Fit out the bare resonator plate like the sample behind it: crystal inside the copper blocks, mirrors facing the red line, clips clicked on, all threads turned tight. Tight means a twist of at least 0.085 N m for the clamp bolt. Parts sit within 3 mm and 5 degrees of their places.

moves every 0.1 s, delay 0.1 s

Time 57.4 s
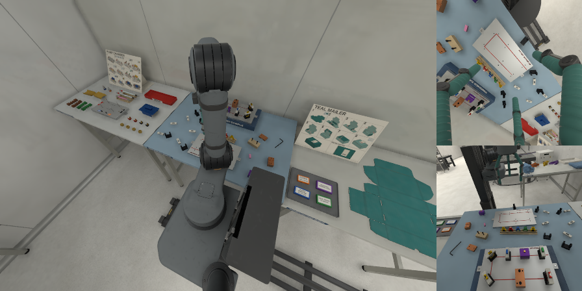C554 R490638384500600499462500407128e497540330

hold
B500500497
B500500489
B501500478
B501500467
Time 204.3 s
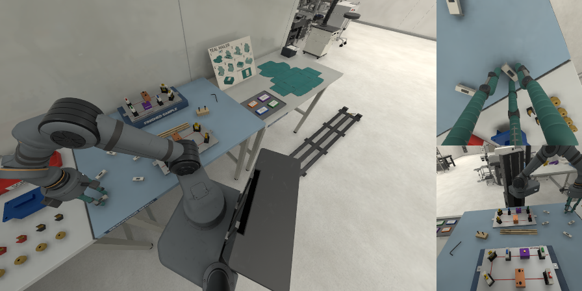C554 R371663295500600500569500428041e422559307

hold
hold
hold
hold
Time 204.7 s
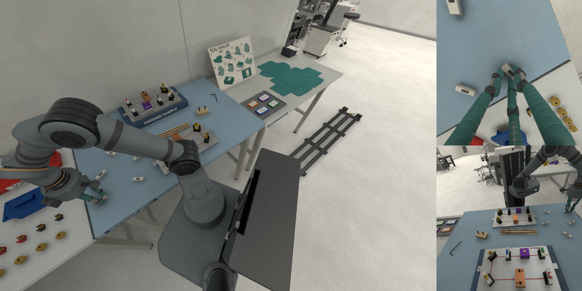C554 R371663295500600500569500428026e422559307

hold
hold
R500497501
R501490502
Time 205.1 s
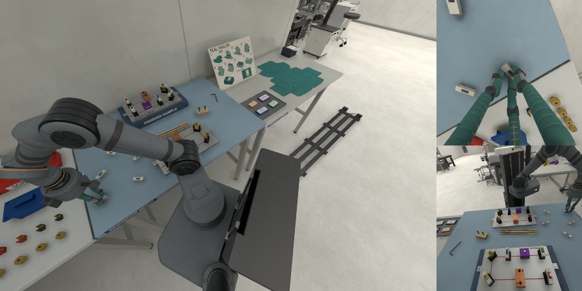C554 R371663295500600500569500428025e422559307

R507482507500502500500
R517476517500504500500
R528474528500507500500
R536477536500509499500
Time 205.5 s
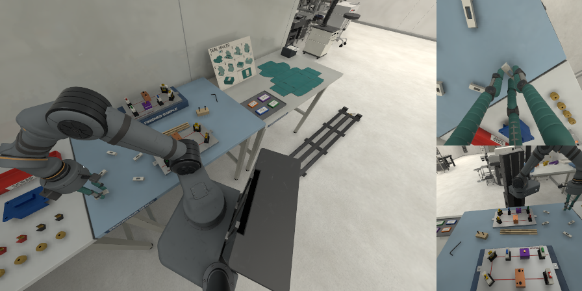C554 R376654301499600500566501425025e428554310

R541481541500510499500
R543484543500511498500
R544487543500511498500
R543490544500511499500
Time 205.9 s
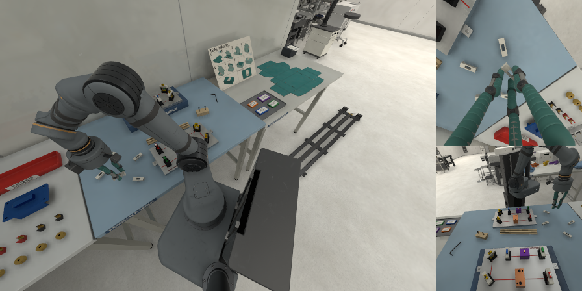C554 R394646319499600500553500415025e447546320

R543491544501511499500
R544492545501511498500
R544493545500511498500
R544494545500511499500
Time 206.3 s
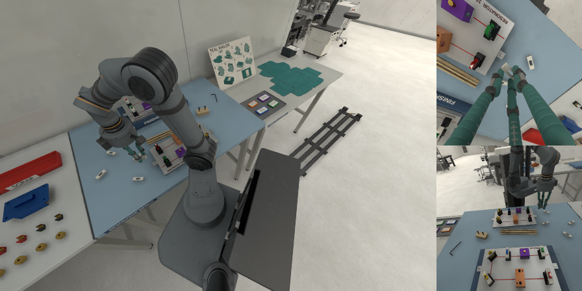C554 R413641339500600500538500408025e465542326

R544495544501511499500
R544496544501512499500e528501510
R543497545500512499500
R543497545500511500500
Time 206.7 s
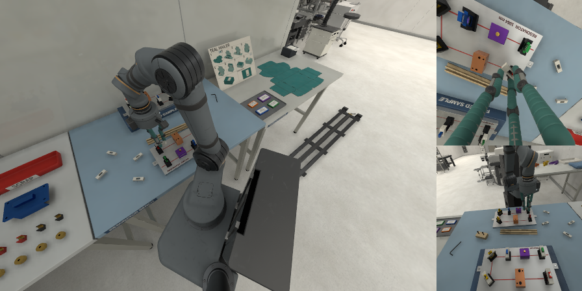C554 R432639359500600500522500402025e479542330

R543498545501511500500
R543499544501511499500
R543500544501511499500
R542501545501511499500
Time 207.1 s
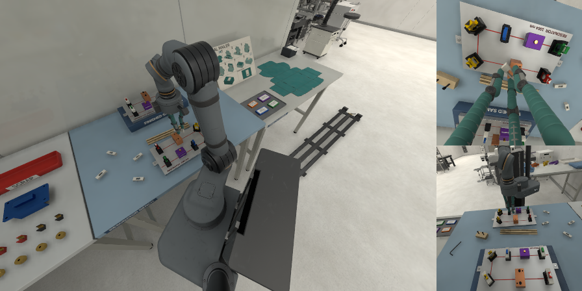C554 R451638379500600499505499400025e487542336

R538503540501510499500
R530505531501508499500
R520506521502505499500
R510506512
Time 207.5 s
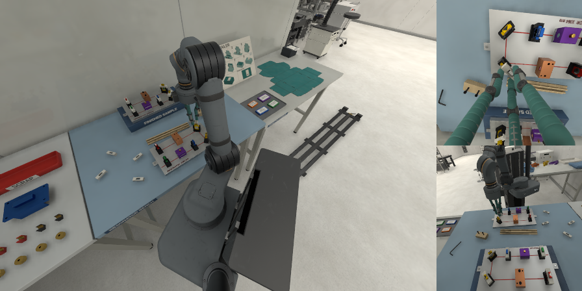C554 R467640395500600499491499400025e492545344

R504504505501501500500
hold
hold
hold
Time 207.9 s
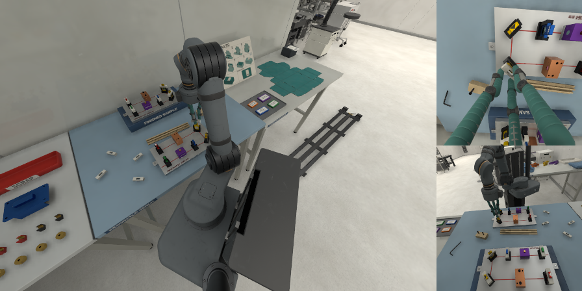C554 R469642397500600500490500401025e492546346

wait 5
R500501501
R500503501
R499505501
R499505501
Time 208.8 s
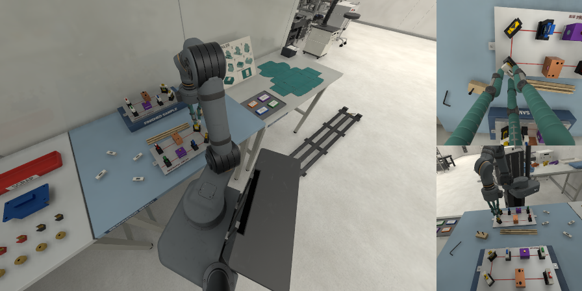C554 R468642397500600500490500401025e492546346

R500505501
R500505500
R500505500
R500505500
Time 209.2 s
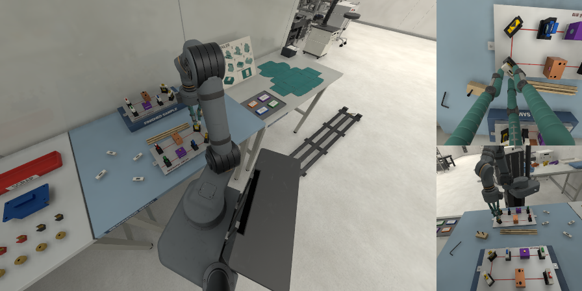C554 R468645397500600500490500401025e492546347

R500505500
R500505500
R500505500
R500506500
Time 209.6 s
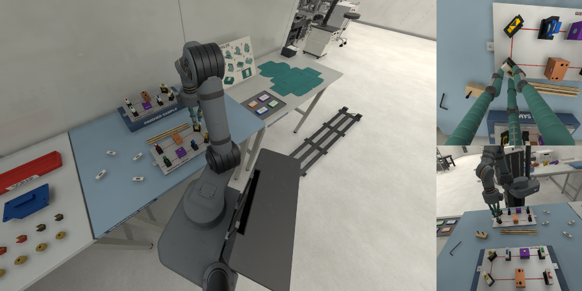C554 R468647397500600500490500401025e491547348

R500505500
R500505500
R500505500
R500505500
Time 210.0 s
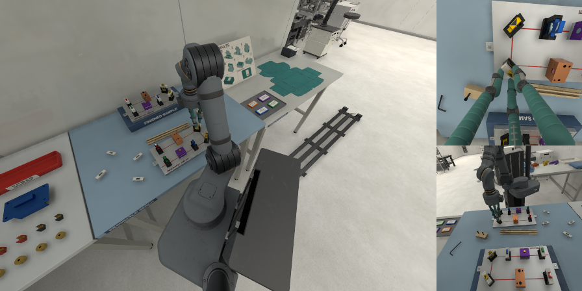C554 R468649397500600500490500401025e491547349

hold
R500502500500501500490
hold
R500502500500500500500
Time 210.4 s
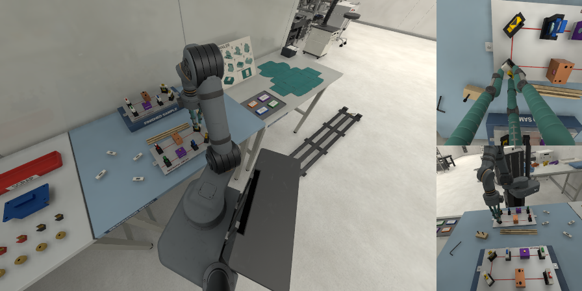C554 R468650397500600500489500401025e491548349

hold
hold
hold
hold
hold
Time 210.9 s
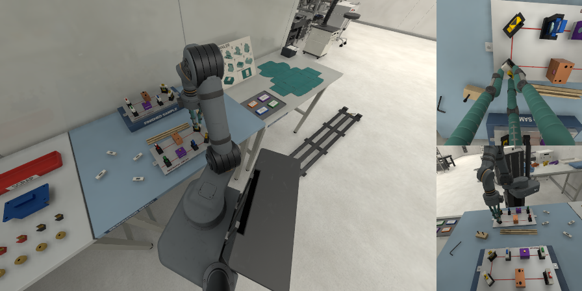C554 R468650397500600500489500401025e491548349

hold
R500504500
R500505500
R500507500
R500508500
R500510500
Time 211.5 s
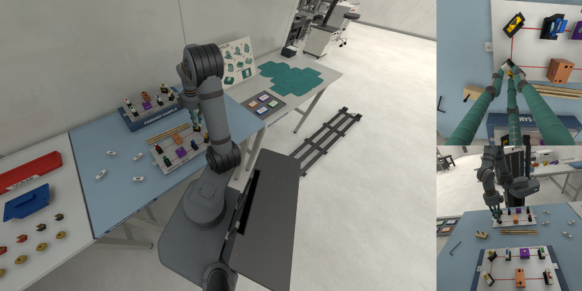C554 R468651398500600500489500401025e491548350

hold
hold
R500507500
R500505500
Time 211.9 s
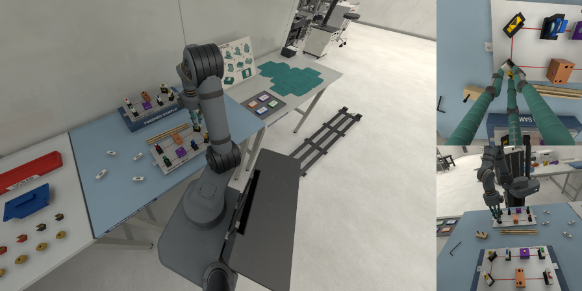C554 R468651398500600500489500401025e491548350

R500503500
R500501500
R500500500
hold
hold
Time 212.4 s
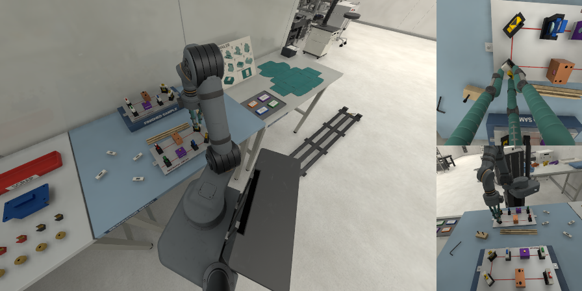C554 R468650397500600500489500401025e491548349

R500500500500500500516
hold
hold
hold
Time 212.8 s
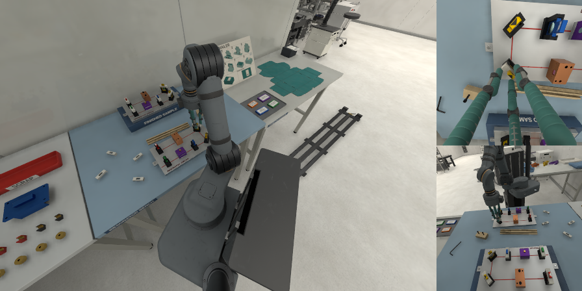C554 R468651397500600500489500401036e491548349

hold
hold
R500497500
R500490500
R498483499500501500500
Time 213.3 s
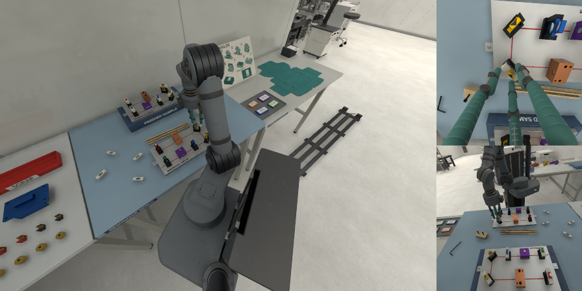C554 R468649397500600500489500401041e491547349

R494478496500503500500
R483478489500508500500
R468482479499516500500
R457488471499521500500e485496487
